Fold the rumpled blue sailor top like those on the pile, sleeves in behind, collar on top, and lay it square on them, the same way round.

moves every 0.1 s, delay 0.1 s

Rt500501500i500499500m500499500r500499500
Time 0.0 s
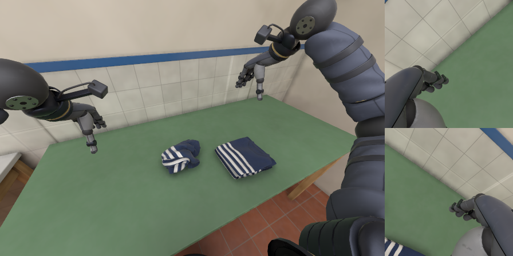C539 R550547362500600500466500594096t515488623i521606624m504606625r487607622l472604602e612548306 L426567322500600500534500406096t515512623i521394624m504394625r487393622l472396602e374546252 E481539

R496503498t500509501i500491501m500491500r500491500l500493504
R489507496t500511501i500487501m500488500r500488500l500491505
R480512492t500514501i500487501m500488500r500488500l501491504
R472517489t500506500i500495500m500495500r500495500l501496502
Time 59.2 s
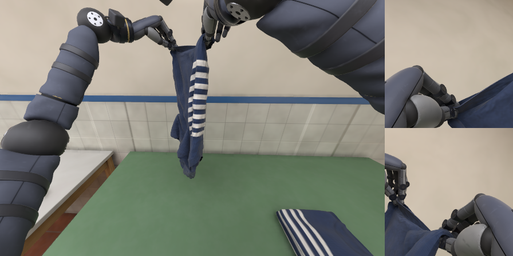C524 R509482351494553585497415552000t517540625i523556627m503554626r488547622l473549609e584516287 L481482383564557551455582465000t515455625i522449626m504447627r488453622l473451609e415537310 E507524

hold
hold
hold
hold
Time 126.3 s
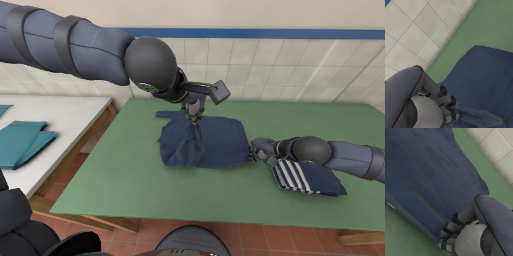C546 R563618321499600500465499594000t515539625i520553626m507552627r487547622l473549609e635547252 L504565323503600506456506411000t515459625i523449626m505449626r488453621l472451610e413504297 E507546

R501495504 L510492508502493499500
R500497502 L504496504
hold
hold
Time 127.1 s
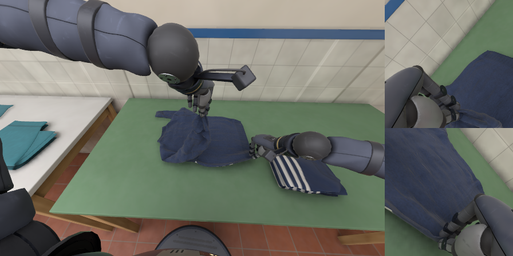C546 R563616322499600500468499595000t515539625i520553626m507552627r487547622l473549609e635547253 L507562326503600508463509407000t515459625i523449626m505449626r488453621l472451610e416502297 E507546

R499501500 L500500500
hold
hold
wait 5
R501499502500501500500 L501500505500499500500e502498499
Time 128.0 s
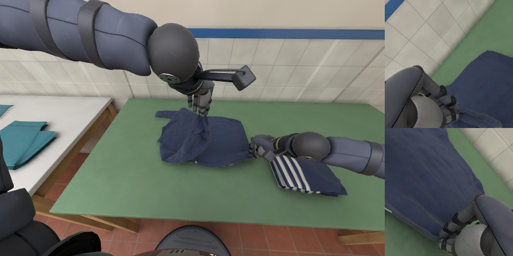C546 R563617322499600500468499595000t515539625i520553626m507552627r487547622l473549609e635547253 L507562326503600508463509407000t515459625i523449626m505449626r488453621l472451610e417502297 E507546

R501498503500502500500 L501500512e503499501
R502497505500502500500 L502500519500499500500
R502497507499503499500 L503501524500498500500
R502498508499503499500 L503502526500498500500
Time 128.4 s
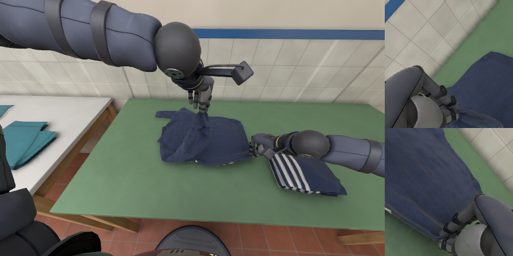C546 R564616325500600500471500596000t515539625i520553626m507552627r487547622l473549609e634546255 L508562333503600508465508407000t515459625i523449626m505449626r488453621l472451610e418503299 E507546

R502497507500503500500 L503501527500498500500
R502497507500503500500 L503500526500498500500
R502497507500503500500 L503501525500498500500e507504506
R502497507500503500500 L503503525501498500500e508504505
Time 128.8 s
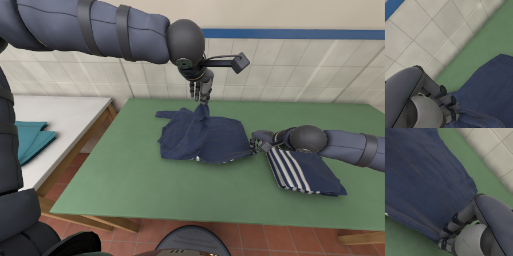C546 R565615328500600500475500597000t515539625i520553626m507552627r487547622l473549609e633546257 L509563345502600507468508406000t515459625i523449626m505449626r488453621l472451610e421506302 E507546

R502498506 L503506525e507506507
R502500506500502499500 L503508524501499499500e506508508
R501501506500503500500 L503511523501499499500
R501501505 L502514522501499499500
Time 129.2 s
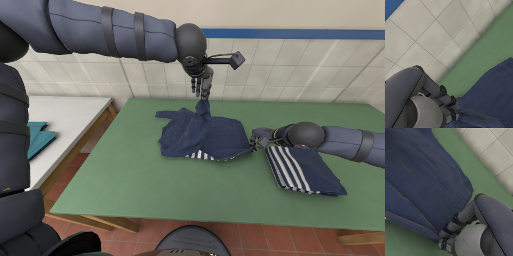C546 R565614331500600500479501598000t515539625i520553626m507552627r487547622l473549609e632545259 L511567356503600508469509405000t515459625i523449626m505449626r488453621l472451610e424509306 E507546

R501501505500502500500 L502513522502499499500
R501502504 L502513521502499500500
R501502504500502500500 L503514521502499500500
R501501505500503500500 L503514522
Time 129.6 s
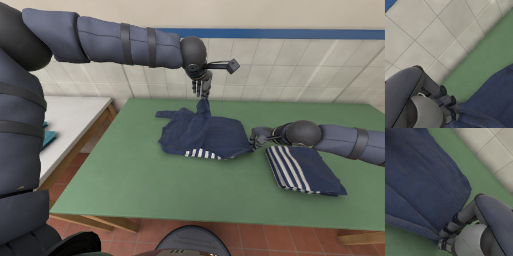C546 R566615333500600499481501598000t515539625i520553626m507552627r487547622l473549609e632545260 L512573365503599511471511405000t515459625i523449626m505449626r488453621l472451610e427514310 E507546

R502501505 L502514522501499499500e509509507
R502502505500502500500 L502514522502499499500
R501502504500502500500 L503514521
R501502504500502500500 L503516520502499499500
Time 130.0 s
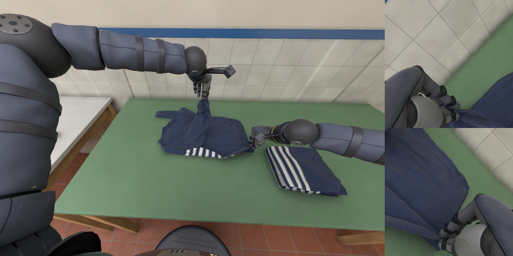C546 R566616335500600499485501599000t514539625i520553626m507552627r487547622l473549609e631546262 L513579375504599512472513405000t515459625i523449626m505449626r488453621l472451610e431519313 E507546

R501503504500502500500 L502517519
R500504504 L502518518502500499500
R500504504501502500500 L502518518503500499500
R501504504 L502519517e509511505
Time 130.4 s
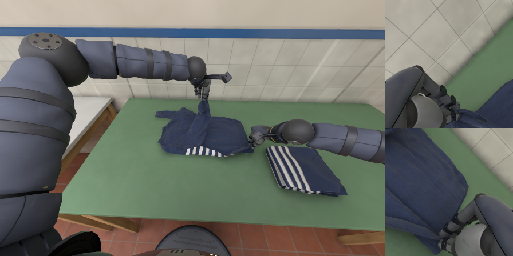C546 R567617337500600500487500599000t514539625i520553626m507552627r487547622l473549609e631546263 L514587383505599515472516405000t515459625i523449626m505449626r488453621l472451610e434525316 E507546

R501504503500502500500 L502519517502500500500
R501504503 L502519517503500499500
R501504503500501500500 L501519517
R500503503500501500500 L501515514502500499500
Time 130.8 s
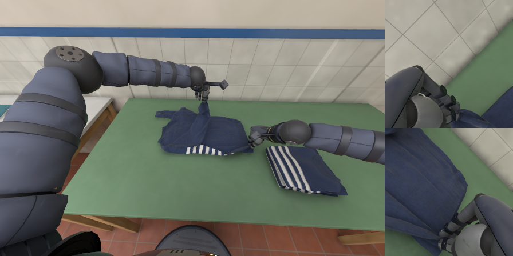C546 R567619338500600500490500599000t514539625i520553626m507552627r487547622l473549609e630547264 L514595391505598518472519406000t515459625i523449626m505449626r488453621l472451610e438531319 E507546

R500502502500501500500 L501510509
L501505504
hold
hold
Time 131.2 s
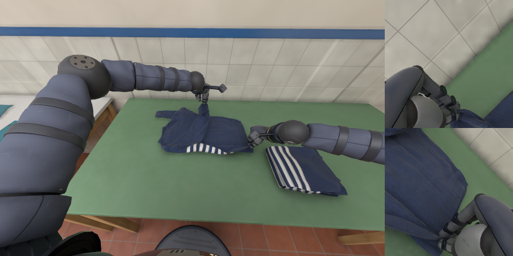C546 R567620339500600500490500600000t514539625i520553626m507552627r487547622l473549609e630547265 L515598394506598519472520406000t515459625i523449626m505449626r488453621l472451610e439534320 E507546

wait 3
L499499500
R501499500 L497500501500499500500
R503498501 L495500502500498500500
R504496502 L491501503501498500500
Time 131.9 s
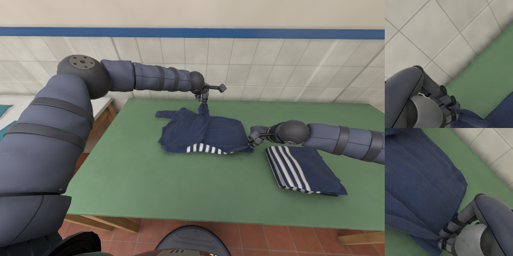C546 R568620339500600500490500600000t514539625i520553626m507552627r487547622l473549609e630547265 L514598394506598519473520406000t515459625i523449626m505449626r488453621l472451610e439534319 E507546

R505495502 L488501503501498500500
R505495503 L487501503500497500500
R505496503 L488500503500497500500e496497499
R506496502e501495497 L488501504500497500500
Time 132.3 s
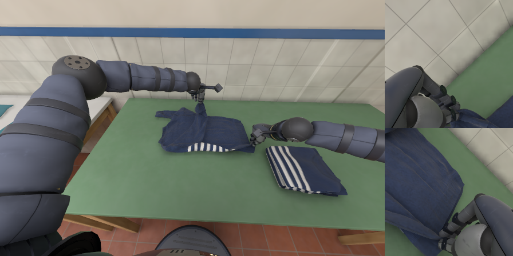C546 R570617340500600500490500600000t514539625i520553626m507552627r487547622l473549609e631546263 L509599395505598520477521405000t515459625i523449626m505449626r488453621l472451610e436533319 E507546

R507495502 L488501504500497500500
R505496502 L490501503
R503498501 L493500501500499500500
hold
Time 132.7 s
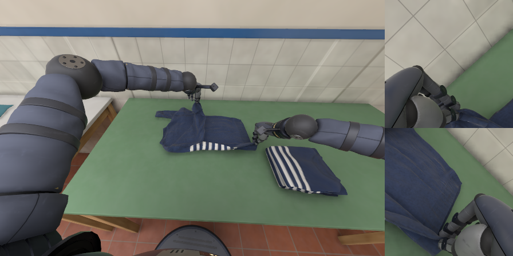C546 R572616341500600500490500600000t514539625i520553626m507552627r487547622l473549609e631545262 L504599397504598520480521404000t515459625i523449626m505449626r488453621l472451610e434533319 E507546

R501499500
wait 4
L500500500
hold
hold
hold
R499502500500501500500 L501501499500499500500
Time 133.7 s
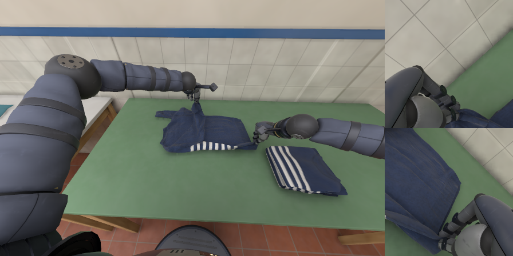C546 R572616341500600500490500600000t514539625i520553626m507552627r487547622l473549609e631545262 L504599397504598521480521404000t515459625i523449626m505449626r488453621l472451610e434533319 E507546

R500505500 L502503498500498500500
R500507500500502499500 L504504496499498500500
R500509500 L505505495499497501500
R500510500500502500500 L506506495499497501500
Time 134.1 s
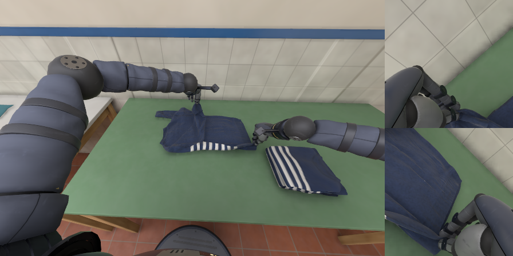C546 R572618341501600500493500600000t514539625i520553626m507552627r487547622l473549609e630546263 L505600396504598520483520404000t515459625i523449626m505449626r488453621l472451610e435534319 E507546

R500510501500503500500 L506506495499497500500
R500510501500503500500 L505505495499497500500
R500510500 L505505495499497500500
R500508500500501500500 L504505496499498500500
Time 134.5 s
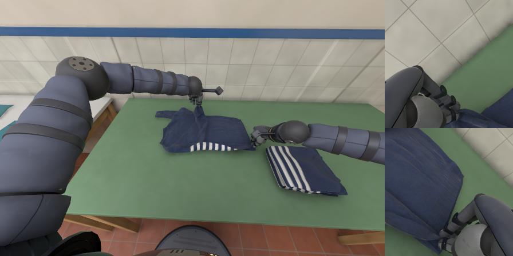C546 R572623341500600500496500600000t514539625i520554626m507552627r487547622l473549609e630548265 L508603393502598518488518402000t515459625i523449626m505449626r488453621l472451610e438535320 E507546

R500506500500501500500 L503503497499499500500
L501501498499499500500
R500500500500501500500
hold
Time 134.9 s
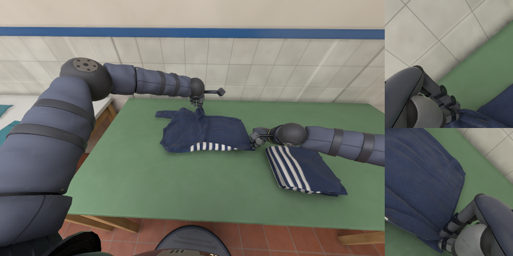C546 R572625341500600500498500600000t514539625i520553626m507552627r487547622l473549609e630549266 L509604392502599517489517402000t515459625i523449626m505449626r488453621l472451610e439535320 E507546

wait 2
Rt504532485i500482492m498490494r500502500l499502500
Rt502514493i501496498m498500497r500507500l498509501
Rt501495498i502508499m498509498r500519502l499515501
Rt502488499i503511499m500513499r500513500l500517500
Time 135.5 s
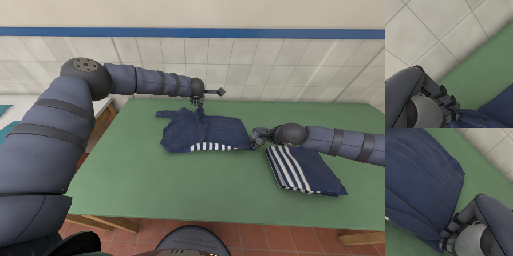C546 R572625341500600500498500600000t514540625i519555626m504554626r487551621l471553610e630549266 L509604392502599517489517402000t515459625i523449626m505449626r488453621l472451610e439535320 E507546

Rt501486500i502512499m500512500
Rt500490501i501508500m500507501r500505499l501506499
Rt500497500i500502500m500502500
hold
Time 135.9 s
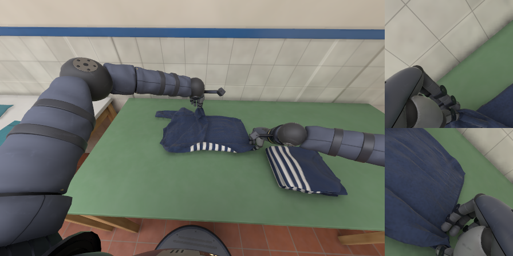C546 R572625341500600500498500600024t515527624i522567625m504566625r487564622l472568609e629549266 L509604392502599517489517402000t515459625i523449626m505449626r488453621l472451610e439535320 E507546

Rt500501500m500499500
hold
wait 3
R501498500
R502495501
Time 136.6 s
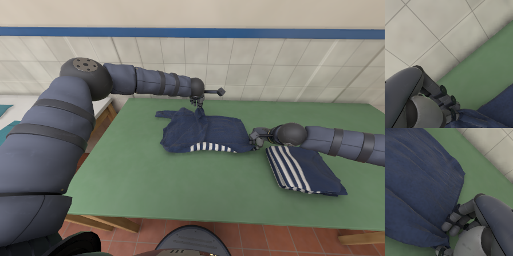C546 R572624341500600500498500600022t515528624i521566625m504565625r487566622l472568609e630549265 L509604392502599517489517402000t515459625i523449626m505449626r488453621l472451610e439535320 E507546

R503491501
R504488501501499500500
R505487502
R507486503
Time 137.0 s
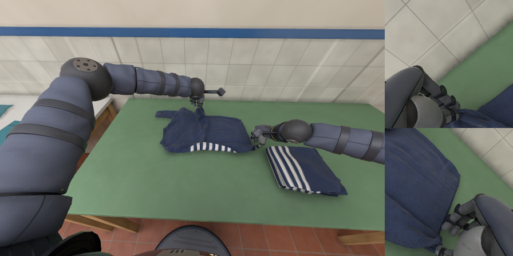C546 R574621342500600500497500600022t515528624i521566625m504565625r487566622l472568609e630548264 L509604392502599517489517402000t515459625i523449626m505449626r488453621l472451610e439535320 E507546

R510483505500499500500
R512480507500498500500
R514477508500498500500e501489494
R516476509500497500500
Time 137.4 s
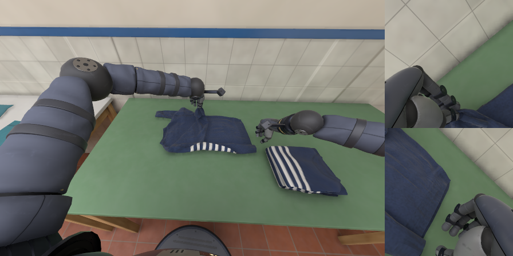C546 R579612345500600501495499600022t515528624i521566625m504565625r487566622l472568609e632544260 L509604392502599517489517402000t515459625i523449626m505449626r488453621l472451610e439535320 E507546

R517475510500497500500
R517475511500497500500
R518476514500497500500
R518477517500498500500
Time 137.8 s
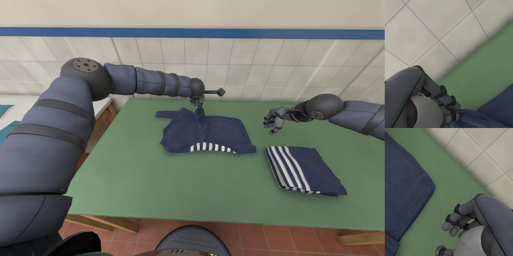C546 R587601350500600500490500599022t515528624i521566625m504565625r487566622l472568609e632541258 L509604392502599517489517402000t515459625i523449626m505449626r488453621l472451610e439535320 E507546

R518477520500498500500
R518478522500498500500
R519478523500498500500
R519479522500498500500
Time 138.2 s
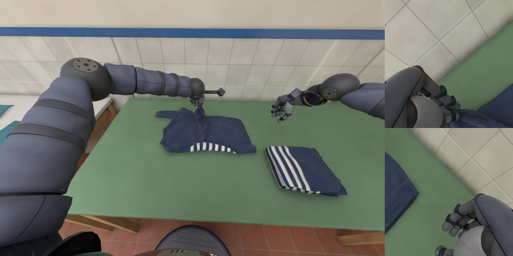C546 R595591359500600500487500599022t515528624i521566625m504565625r487566622l472568609e630539262 L509604392502599517489517402000t515459625i523449626m505449626r488453621l472451610e439535320 E507546

R515483518
R510488513500499500500
R505493507
hold
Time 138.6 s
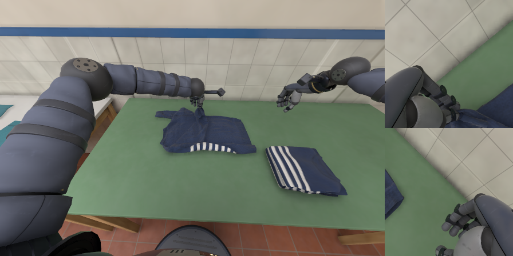C546 R600585365499600500485500599022t515528624i521566625m504565625r487566622l472568609e628538265 L509604392502599517489517402000t515459625i523449626m505449626r488453621l472451610e439535320 E507546

hold
R501500499
R499501498t500497500i500503500m500503500r500503500l500503500
R493503495
R486505490500501500500e502496494
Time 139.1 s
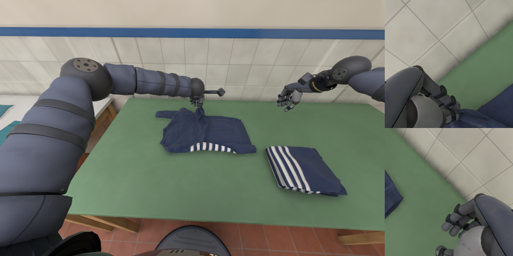C546 R599586365500600500485500599025t515527624i521567625m504567625r487567622l472569609e628538265 L509604392502599517489517402000t515459625i523449626m505449626r488453621l472451610e439535320 E507546

R478508483500502500500
R473510479500502499500
R471512477500502500500
R471512478500502500500
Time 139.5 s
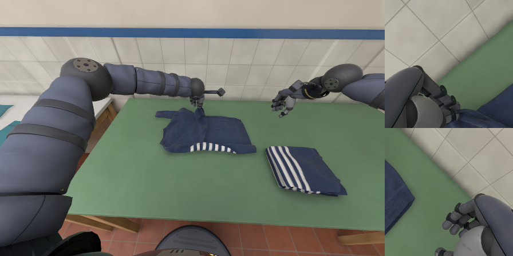C546 R591589359500600500487500599028t515525624i521569625m504568625r487569622l472571609e629537262 L509604392502599517489517402000t515459625i523449626m505449626r488453621l472451610e439535320 E507546

R470512478500502500500
R470512478500503500500
R471512478500503500500
R472512479500502500500
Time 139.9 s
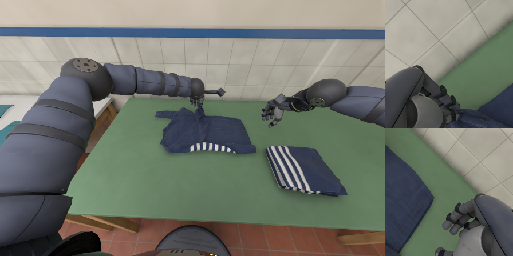C546 R577595348500600501492499600028t515525624i521569625m504568625r487569622l472571609e630538261 L509604392502599517489517402000t515459625i523449626m505449626r488453621l472451610e439535320 E507546

R475513481500502500500
R478515483499502500500e496499508
R481516486499502500500e496500509
R484517488500502500500e496502509
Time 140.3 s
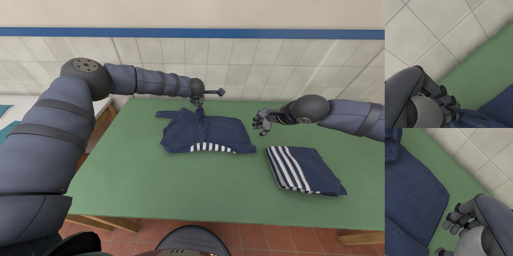C546 R566601339501600501495499600028t515525624i521569625m504568625r487569622l472571609e629538264 L509604392502599517489517402000t515459625i523449626m505449626r488453621l472451610e439535320 E507546

R485517488500502500500
R485517488500502500500
R485517488500502500500 L500500500
R486517489500502501500
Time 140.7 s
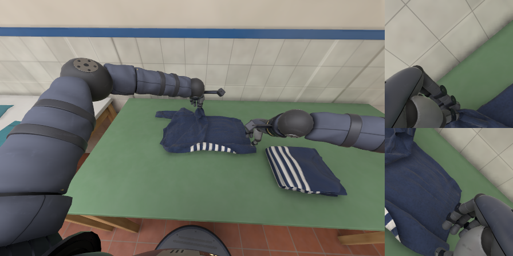C546 R561608335501600501498499600028t515525624i521569625m504568625r487569622l472571609e627539267 L509604392502599517489517402000t515459625i523449626m505449626r488453621l472451610e439535320 E507546

R489513491500502500500
R492509494
R496505497
hold
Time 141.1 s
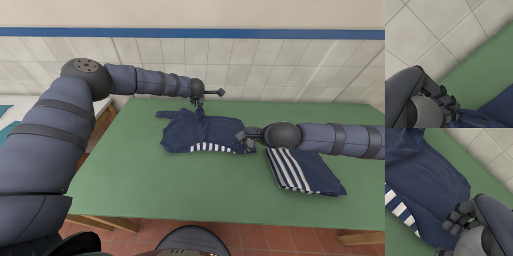C546 R555614331501600501500499600028t515525624i521569625m504568625r487569622l472571609e625542272 L509605392502599517489517402000t515459625i523449626m505449626r488453621l472451610e439535320 E507546

hold
R500500500
R500503501502501500500
R500507502505501501500
R501512502508500501500
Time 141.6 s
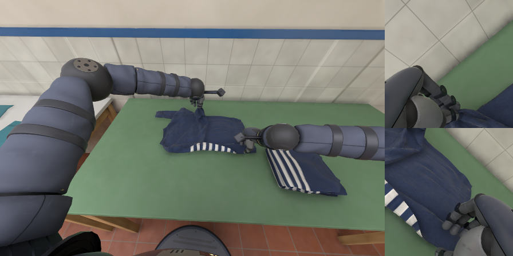C546 R555615331501600503501497600028t515525624i521569625m504568625r487569622l472571609e625544272 L509605392502599517489517402000t515459625i523449626m505449626r488453621l472451610e439535320 E507546

R501515502510500500500
R501515502509500500500
R500513502506500500500
R500511501
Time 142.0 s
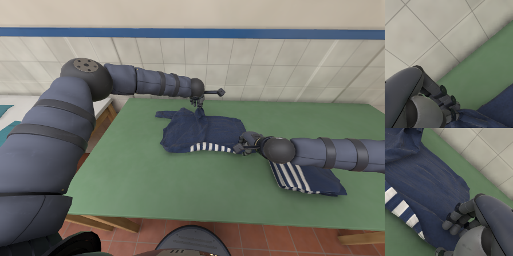C546 R556621333500599516501484599028t515525624i521569625m504568625r487569622l472571609e626550271 L509605392502599517489517402000t515459625i523449626m505449626r488453621l472451610e439535320 E507546

R500510501
R500508501
R500506500
hold
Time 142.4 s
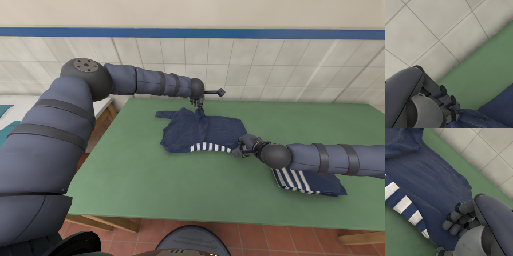C546 R556625333500599517501483599028t515525624i521569625m504568625r487569622l472571609e626552272 L509605392502599517489517402000t515459625i523449626m505449626r488453621l472451610e439535320 E507546

hold
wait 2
Rt500505500i500495500m500495500r500495500l500495500
hold
Rt500505500i500495500m500495500r500495500l500495500
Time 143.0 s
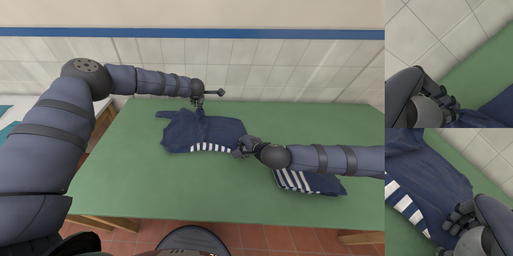C546 R556626333500599517501483599022t515528624i521565625m504565625r487566622l472567609e626552272 L509605392502599517489517402000t515459625i523449626m505449626r488453621l472451610e439535320 E507546

Rt500504500i500495500m500495500r500494500l500495500
Rt500503500i500495500m500495500r500495500l500495500
Rt500503500i500495500m500495500r500494500l500495500
Rt500504500i500495500m500495500r500494500l500495500
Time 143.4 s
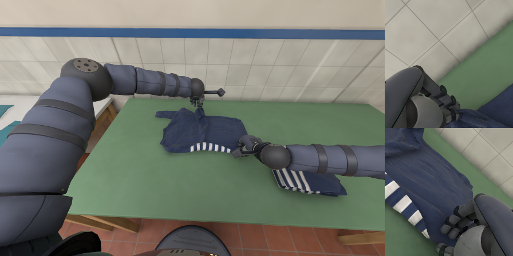C546 R556626333500599517501483599012t515532624i521559625m504559625r487559622l472562609e626552272 L509605392502599517489517402000t515459625i523449626m505449626r488453621l472451610e439535320 E507546

Rt500504500i500495500m500495500r500494500l500495500
Rt500504500i500495500m500495500r500494500l500495500
Rt500504500i500494500m500495500r500494500l500495500
Rt500504500i500494500m500495500r500494500l500495500
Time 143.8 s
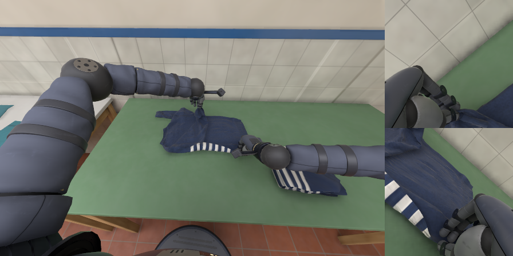C546 R556626333500599517501483599002t515537624i521554626m504553626r487552622l472556609e626552272 L509605392502599517489517402000t515459625i523449626m505449626r488453621l472451610e439535320 E507546

Rt500504500i500494499m500494500r501495500l501495500
Rt500504500i500495498m500495499l501495500
Rt500505500
Rt500507499l500498500
